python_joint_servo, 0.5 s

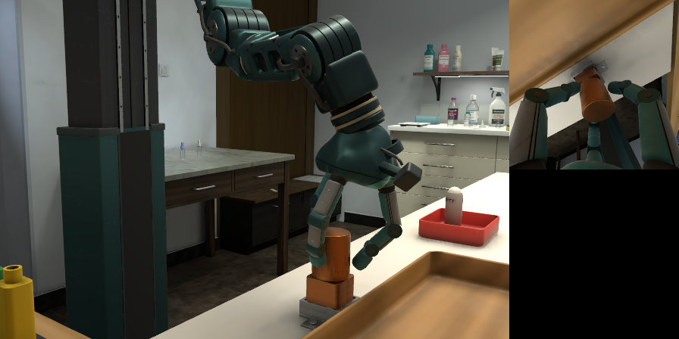R joints 42 35 55 23 -76 119, 458 -318 84, -22 -6 -97, -94 -27 23, 49, tips 0 -33 152, 29 17 152, -28 16 152. Torso joints 838. Base. Camera 610 -915 274, -39 91 -15, 92 40 1
arm.servo_j([0.725, 0.607, 0.955, 0.402, -1.319, 2.083])
arm.gripper.move(0.049)
arm.move_thumb(0.000, -0.033, 0.152)
arm.move_index(0.029, 0.017, 0.152)
arm.move_middle(-0.028, 0.016, 0.152)
torso.move(0.838)
base.move(0.000, 0.000, 0.000)

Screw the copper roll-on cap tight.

arm.servo_j([0.730, 0.668, 0.839, 0.431, -1.693, 1.166])
arm.gripper.move(0.052)
arm.move_thumb(0.000, -0.034, 0.152)
arm.move_index(0.030, 0.017, 0.152)
arm.move_middle(-0.029, 0.017, 0.152)
